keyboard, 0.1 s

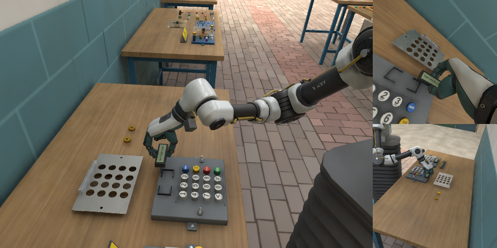R -63 532 604, 0 100 0, -100 0 7, 25, tips 15 26 124, 24 66 125, 7 67 125, -10 42 56, -22 41 51. Base. Camera 608, 1 58 82, 100 -2 0

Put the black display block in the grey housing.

> d4 f2 s16 x14 ring 0 2 -1 little -1 2 0
